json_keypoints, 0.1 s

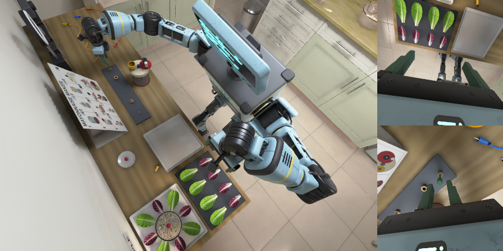R 526 -598 961, 0 0 -100, -50 -87 0, 30. L 412 240 1183, 0 0 -100, 0 -100 0, 110. Base. Camera 642 256 1819, -30 -26 -92, -81 58 10
{"right": {"points": [526.5, -598.6, 1081.2, 538.4, -576.8, 961.2, 513.5, -619.8, 961.2]}, "left": {"points": [412.3, 240.2, 1303.0, 412.6, 175.1, 1183.1, 412.3, 305.1, 1183.0]}, "base": [0.0, 0.0, 0.000]}

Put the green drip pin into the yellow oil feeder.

{"right": {"points": [526.4, -598.5, 1075.2, 538.4, -576.8, 955.2, 513.5, -619.8, 955.2]}, "left": {"points": [412.4, 240.1, 1302.9, 412.6, 175.0, 1183.0, 412.4, 305.0, 1182.9]}, "base": [0.1, 0.0, 0.000]}
